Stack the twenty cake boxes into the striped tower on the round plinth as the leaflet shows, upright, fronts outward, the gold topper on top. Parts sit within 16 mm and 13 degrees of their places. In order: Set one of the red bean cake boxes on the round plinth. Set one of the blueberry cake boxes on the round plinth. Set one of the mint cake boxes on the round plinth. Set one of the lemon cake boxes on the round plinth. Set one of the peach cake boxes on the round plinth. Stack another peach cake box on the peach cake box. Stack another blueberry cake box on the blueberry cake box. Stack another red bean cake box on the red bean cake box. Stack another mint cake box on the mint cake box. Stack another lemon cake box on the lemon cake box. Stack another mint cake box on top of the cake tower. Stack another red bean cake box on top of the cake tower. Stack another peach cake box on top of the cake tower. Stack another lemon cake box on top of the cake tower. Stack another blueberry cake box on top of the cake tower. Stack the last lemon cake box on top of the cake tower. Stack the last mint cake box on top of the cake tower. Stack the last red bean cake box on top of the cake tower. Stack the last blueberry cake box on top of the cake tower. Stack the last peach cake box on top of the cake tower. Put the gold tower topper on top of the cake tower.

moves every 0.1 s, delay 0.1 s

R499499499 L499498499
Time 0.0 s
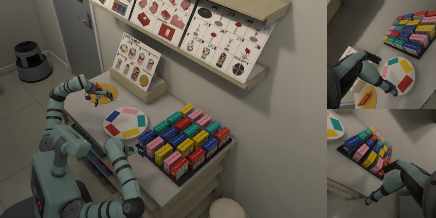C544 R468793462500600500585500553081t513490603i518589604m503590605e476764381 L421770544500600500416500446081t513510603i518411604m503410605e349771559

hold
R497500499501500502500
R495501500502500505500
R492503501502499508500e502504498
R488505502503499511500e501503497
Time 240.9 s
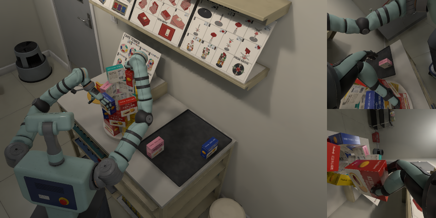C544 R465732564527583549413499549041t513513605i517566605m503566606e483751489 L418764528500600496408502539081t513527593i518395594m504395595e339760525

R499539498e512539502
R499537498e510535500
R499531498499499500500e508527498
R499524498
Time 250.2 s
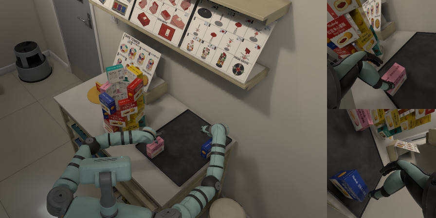C544 R575812518529591529429500571060t513503605i517576606m503575606e562792423 L494814515532593519552500415061t513497604i518424605m504424605e420772463

R508514501499502500500 L501510508502482498500
R505509500 L500506505502488499500
R503504500500501500500 L499503503502493499500
R500500499 L499500500501496499500
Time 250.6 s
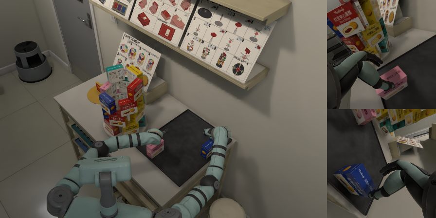C544 R578818519529591528431500572060t513503605i517576606m503575606e560792424 L494818519530591528568500427061t513497604i518424605m504424605e428774460

hold
hold
L498499499
hold
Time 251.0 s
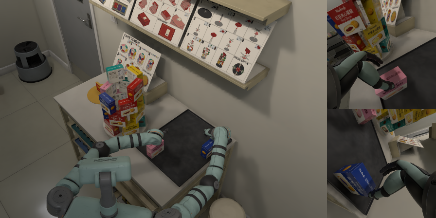C544 R578818519530591528431500572060t513503605i517576606m503575606e560792424 L494818519530591528569500428061t513497604i518424605m504424605e428775460

hold
hold
R498497498
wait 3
R498504498 L499504498
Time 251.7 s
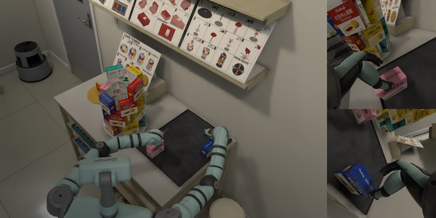C544 R578818519530591528431500572060t513503605i517576606m503575606e560792424 L494818519530591528569500428061t513497604i518424605m504424605e428775460

R499511498 L499511498
R499520498 L499520498
R499527498t500502500i500498500m500497500 L499527499t500495500i500503500m500503500
R499526498t500507500i500493500m500492500 L499526499500501500500t500490500i500509500m500509500
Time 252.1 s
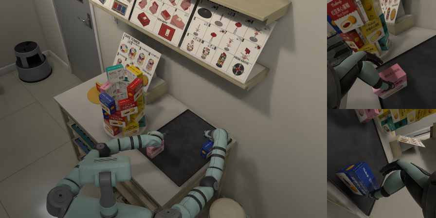C544 R578823519530591528431500572060t513503605i517576606m503575606e560795423 L494823519529591528569500428061t513497604i518424605m504424605e429778460

R499521498t500511500i500489500m500489500 L498520498t500488500i500512500m500512500
R498513498t499510500i500490500m500495500 L498513498500500500500t500492500i500505500m500502500
R497507498t500503500i500496500m500498500 L498507498t501483498i500510499m500504499
Rt500503499i500497499m500497499 L499503498t501474494i500516497m500507498
